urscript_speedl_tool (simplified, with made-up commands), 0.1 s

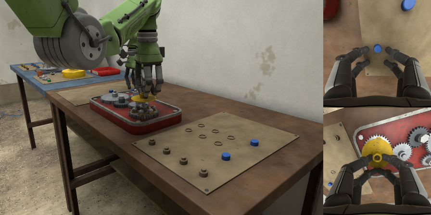R -41 196 722, 0 100 0, -45 0 89, 16, tips 18 -15 147, 18 17 147, -18 7 143, -18 -5 143. L -126 278 1117, 0 100 -1, -62 0 78, 36, tips 19 26 147, 18 -26 146, -18 -26 147, -18 25 147. Base. Camera 1082, 0 32 95, 100 1 0

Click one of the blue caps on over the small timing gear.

right: speedl(in_tool([0.004, 0.001, 0.052, 0.00, 0.00, 0.00]), a=5)
right: rq_move(253)
right: set_thumb([0.000, 0.000, 0.000])
right: set_index([0.000, 0.000, 0.000])
right: set_middle([0.000, 0.000, 0.000])
right: set_ring([0.000, 0.000, 0.000])
left: speedl(in_tool([0.000, 0.001, 0.009, 0.00, 0.00, 0.00]), a=5)
left: rq_move(182)
left: set_thumb([0.000, 0.000, 0.000])
left: set_index([0.000, 0.000, 0.000])
left: set_middle([0.000, 0.000, 0.000])
left: set_ring([0.000, 0.000, 0.000])
set_base([0.000, 0.000, 0.00])
